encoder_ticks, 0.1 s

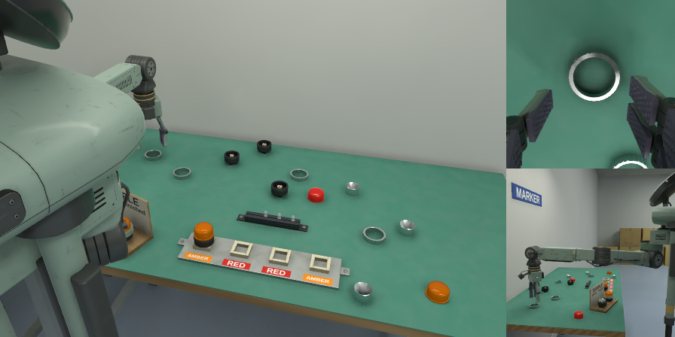R joints -58 98 96 47 80 91 -44, 792 381 60, -1 -1 -100, 82 -58 0, 69. Torso joints 603. Base. Camera -114 -499 716, 74 41 -52, 49 -87 1
1390,3158,3137,2588,2957,3088,1547,69,603,0,0,2048

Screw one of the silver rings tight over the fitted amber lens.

1400,3151,3146,2576,2968,3074,1543,69,603,0,0,2048
